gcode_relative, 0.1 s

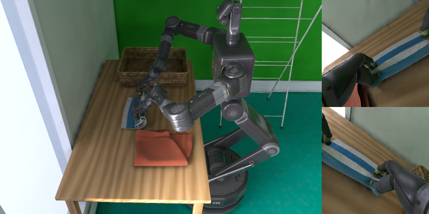R 488 -99 63, 0 14 -99, 100 4 1, 8, tips 18 37 123, 22 60 126, 4 60 126, -13 55 122, -27 55 110. L 488 102 63, 0 -14 -99, -100 3 -1, 6, tips 16 -41 122, 22 -62 126, 4 -63 125, -13 -58 122, -28 -59 109. Base. Camera 346 1301 1080, 2 -78 -62, -100 -2 0

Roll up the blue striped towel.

T1 G91 G1 X2.9 Y-0.3 Z0.4 A0.0 B2.0 C0.3 S0.0
T2 G91 G1 X1.9 Y0.5 Z0.6 A0.3 B2.2 C-0.4 S0.0
